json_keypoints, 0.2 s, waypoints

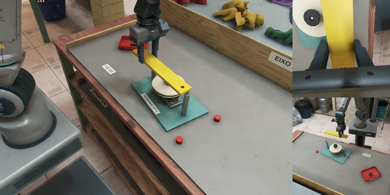R 473 -125 222, 1 0 -100, -99 16 -1, 44. Base. Camera 15 -579 661, 50 51 -70, 71 -70 0
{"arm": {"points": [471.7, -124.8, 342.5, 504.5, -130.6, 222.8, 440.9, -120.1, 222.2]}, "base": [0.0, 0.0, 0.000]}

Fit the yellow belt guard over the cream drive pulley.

{"arm": {"points": [478.7, -91.4, 346.0, 505.6, -97.6, 226.1, 452.7, -84.5, 225.9]}}
